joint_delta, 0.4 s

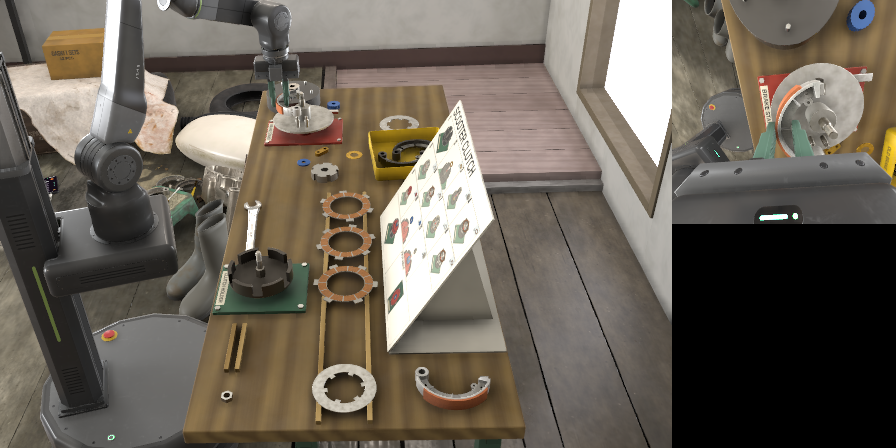R joints -30 28 84 0 68 -44, 503 181 96, 0 0 -100, 96 -28 0, 22. Torso joints 362. Base. Camera 223 -1579 929, 19 80 -57, 97 -26 -4

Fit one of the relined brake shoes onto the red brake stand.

R499511512500477501478 B500500500
